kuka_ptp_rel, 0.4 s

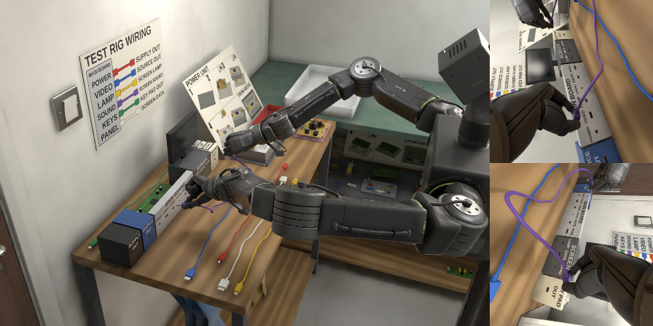R joints 105 34 -125 88 29 -28 29, 702 -167 91, 68 -37 -64, 51 86 4, 2, tips 11 29 104, 13 49 106, 5 38 53, -9 36 47, -18 35 43. L joints 103 29 -121 86 31 -32 28, 702 122 91, 68 36 -64, -49 87 -4, 2, tips 10 -28 104, 15 -48 106, 5 -37 53, -9 -36 47, -19 -35 43. Torso joints 634. Base. Camera 200 1020 851, 30 -80 -53, -93 -36 1

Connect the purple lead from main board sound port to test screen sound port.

R: PTP_REL {A1 2.31, A2 -2.18, A3 -7.80, A4 -6.63, A5 2.88, A6 22.22, A7 -6.61}
R: GRIP(0.0)
L: PTP_REL {A1 1.70, A2 -4.60, A3 -6.44, A4 -6.52, A5 4.83, A6 19.18, A7 -7.60}
L: GRIP(0.0)
L: SET_thumb({thumb_x 1.5, thumb_y -0.9, thumb_z -0.5})
L: SET_little({little_x -0.3, little_y -1.0, little_z -1.0})
